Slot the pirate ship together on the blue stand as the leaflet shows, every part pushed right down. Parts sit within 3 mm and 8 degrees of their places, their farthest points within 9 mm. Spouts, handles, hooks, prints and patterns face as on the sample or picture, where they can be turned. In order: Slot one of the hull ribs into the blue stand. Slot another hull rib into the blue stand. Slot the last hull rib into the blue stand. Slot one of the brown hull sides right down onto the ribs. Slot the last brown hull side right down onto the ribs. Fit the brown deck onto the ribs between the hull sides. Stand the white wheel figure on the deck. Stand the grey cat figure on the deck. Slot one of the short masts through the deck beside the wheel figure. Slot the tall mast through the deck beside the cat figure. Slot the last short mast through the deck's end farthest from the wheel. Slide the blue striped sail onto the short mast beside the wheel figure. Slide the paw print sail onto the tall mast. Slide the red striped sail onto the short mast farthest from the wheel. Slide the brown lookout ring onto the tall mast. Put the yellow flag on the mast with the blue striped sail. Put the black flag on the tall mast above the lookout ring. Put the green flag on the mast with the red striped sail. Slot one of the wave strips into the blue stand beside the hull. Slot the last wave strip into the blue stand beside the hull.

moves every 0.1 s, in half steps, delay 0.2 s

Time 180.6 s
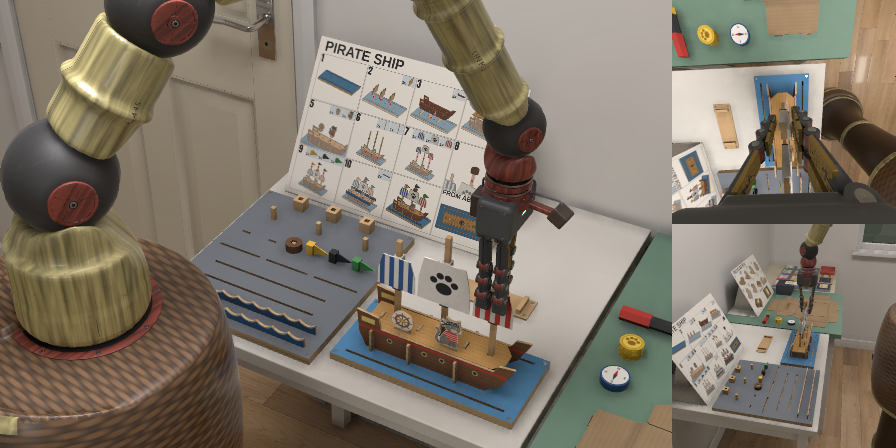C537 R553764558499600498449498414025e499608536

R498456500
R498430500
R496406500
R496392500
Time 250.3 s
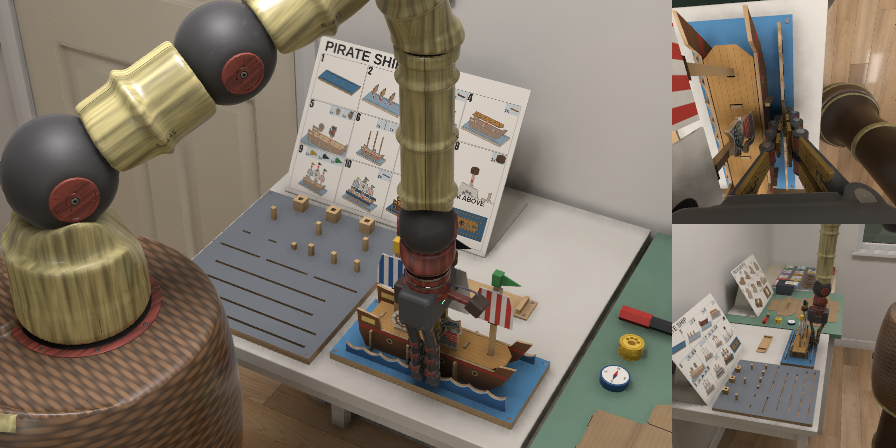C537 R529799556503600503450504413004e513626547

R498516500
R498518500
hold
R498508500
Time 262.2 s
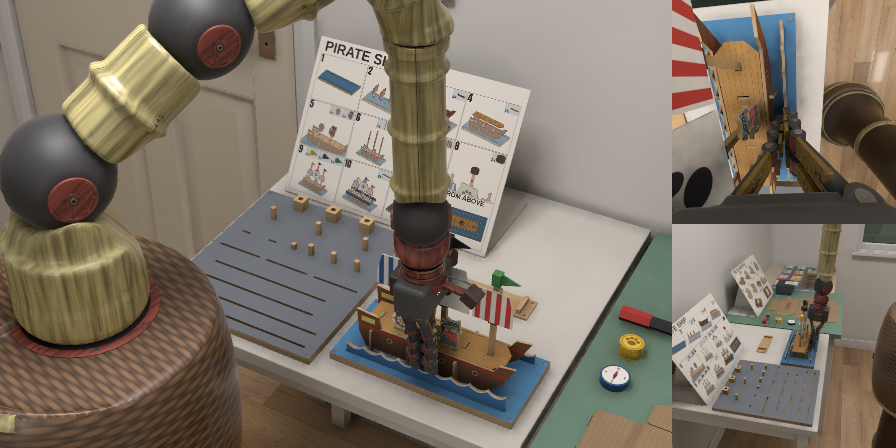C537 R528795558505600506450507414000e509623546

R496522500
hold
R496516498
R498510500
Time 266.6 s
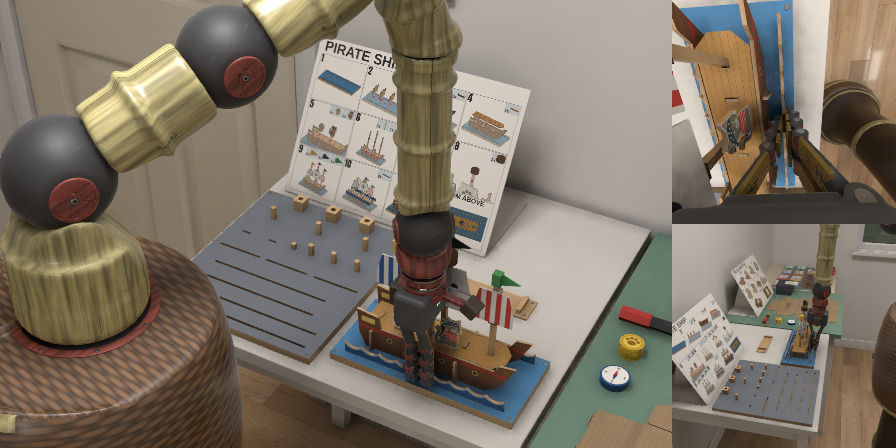C537 R527800557501600504450504413003e513628548

R498496504502500500510
R498496504502500500504
hold
hold
hold
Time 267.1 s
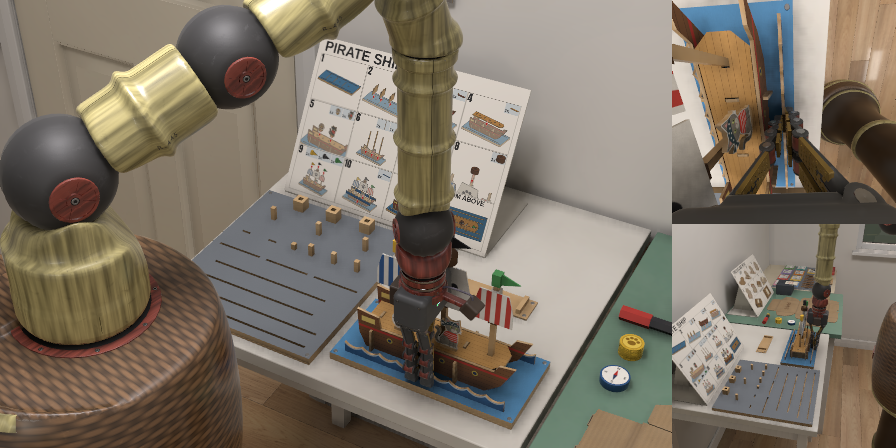C537 R527800557501600503450504413003e513628548

R496498500
R496494498
R496484500
R494468496
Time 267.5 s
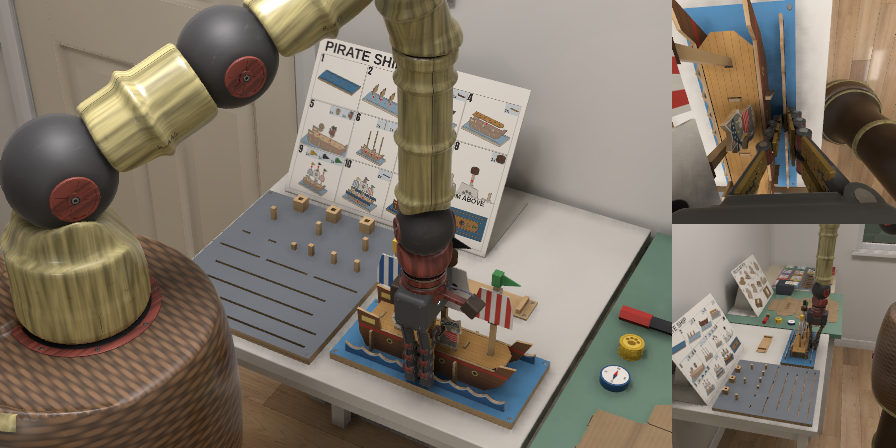C537 R527800558502600504450504414010e513627548

R491454491
R480446476e483454483
R471444460e480452472
R453438440498498502540
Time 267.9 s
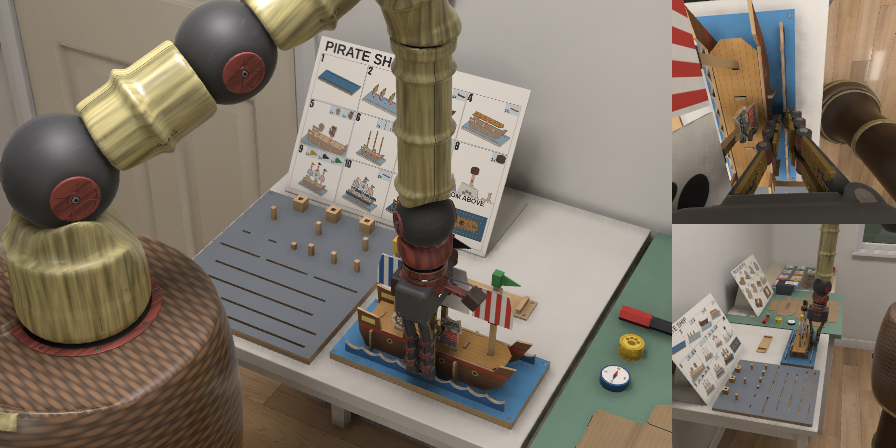C537 R527795557502600505450505414010e511622547

R453410438
R447422441
R454432454
R461442467
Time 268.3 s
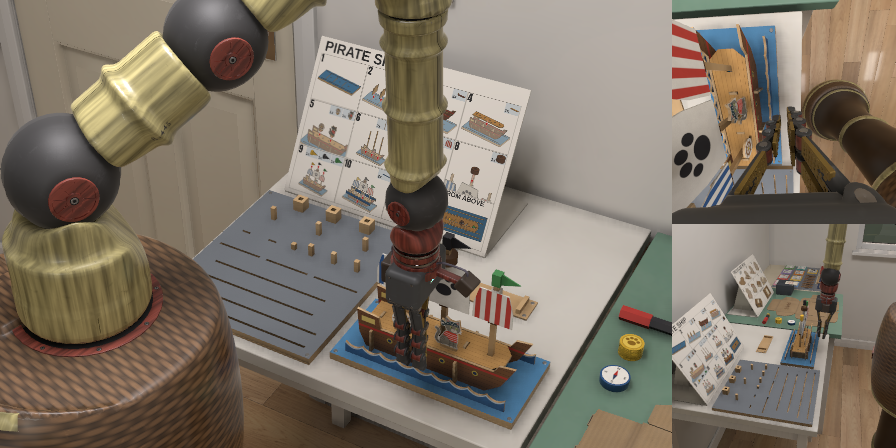C537 R522782549501600504451504413010e506609539

R470460477
R479476484
R487490491
hold
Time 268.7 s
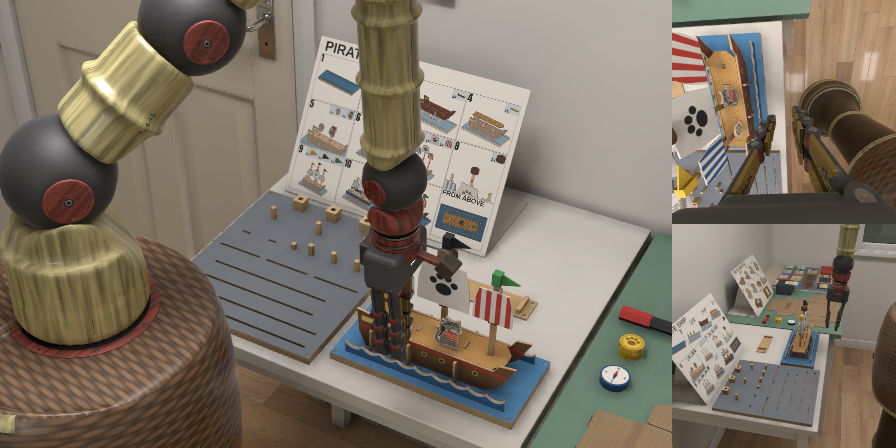C537 R515769542502600505451505413031e498597532

hold
hold
hold
R494500498500500500500
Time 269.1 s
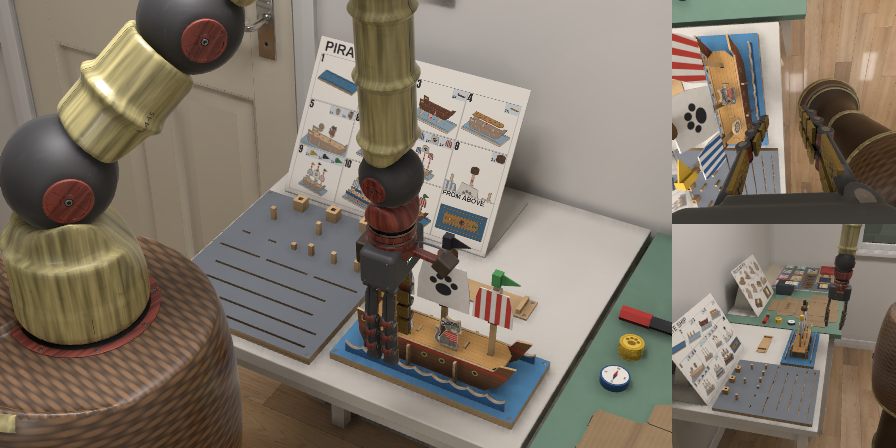C537 R514768541501600504451504413050e497595531

hold
hold
hold
hold
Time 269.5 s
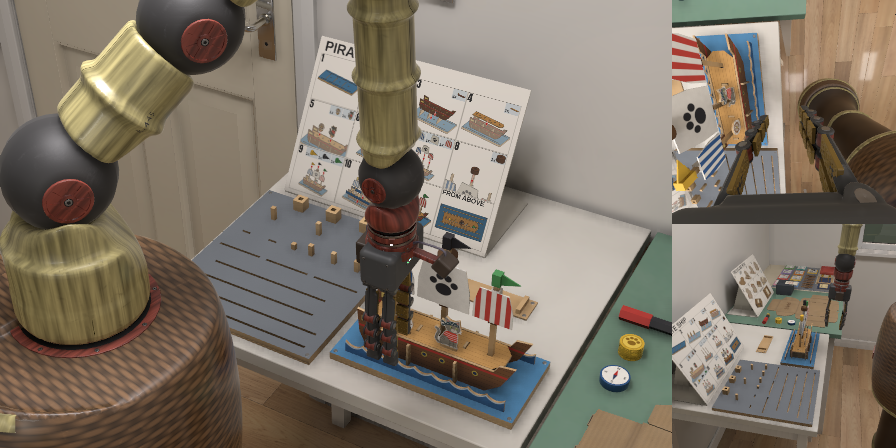C537 R514768541501600504451504413050e497595531

hold
hold
hold
hold
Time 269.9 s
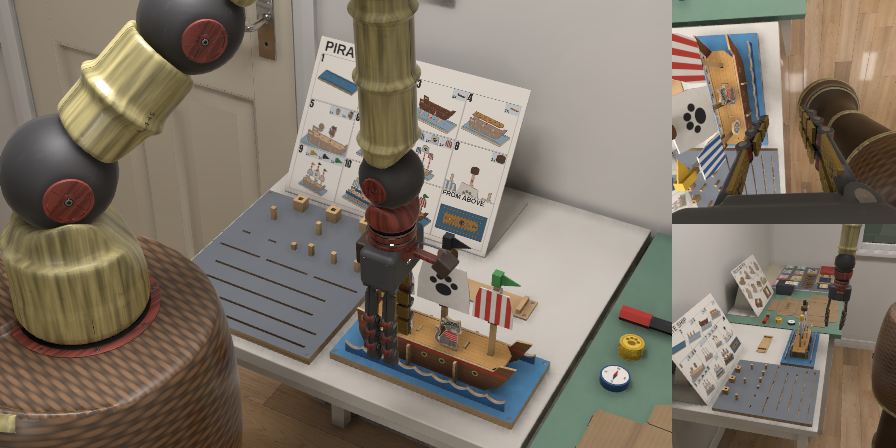C537 R514768541501600504451504413050e497595531

hold
hold
hold
hold
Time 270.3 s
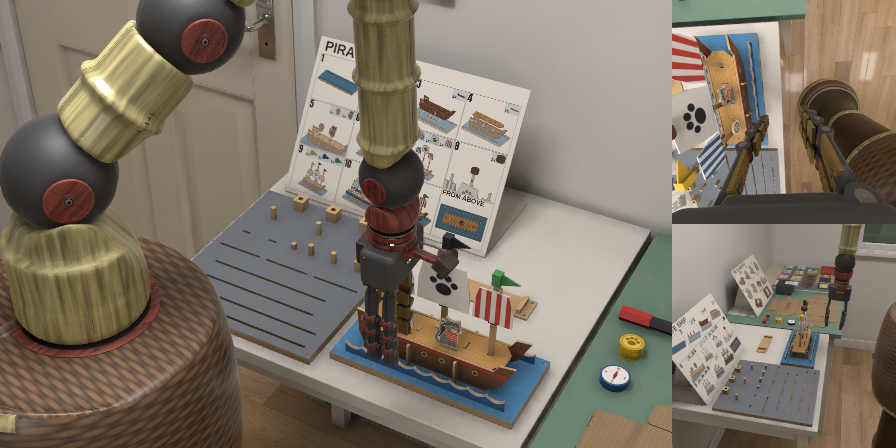C537 R514768541501600504451504413050e497595531

done
